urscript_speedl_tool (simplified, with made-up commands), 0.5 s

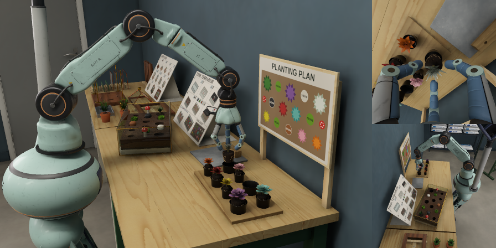R 136 510 1269, 1 100 0, 90 0 44, 51, tips 0 -34 146, 29 17 146, -29 17 146. Base. Camera 626, -1 32 95, 100 4 0

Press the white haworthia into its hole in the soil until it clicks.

speedl(in_tool([0.165, -0.062, -0.114, 0.00, 0.01, 0.13]), a=5)
rq_move(190)
set_thumb([0.000, 0.000, 0.000])
set_index([0.000, 0.000, 0.000])
set_middle([0.000, 0.000, 0.000])
set_base([0.000, 0.000, 0.000])
